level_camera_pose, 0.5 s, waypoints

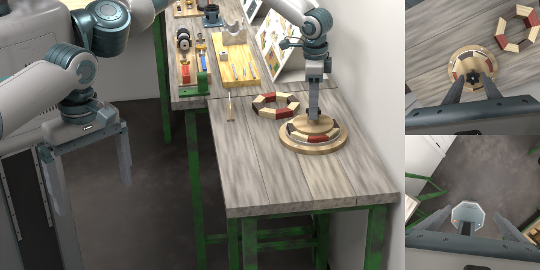R -245 680 957, 0 100 0, -81 0 -59, 128. L 262 868 1572, 0 100 0, 18 0 98, 51. Base. Camera 1760, -3 51 86, 100 6 0
R439670489500600500419500441128 L565717643500600500518500598051 B500500500

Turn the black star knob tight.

L566717643500600500417500555051
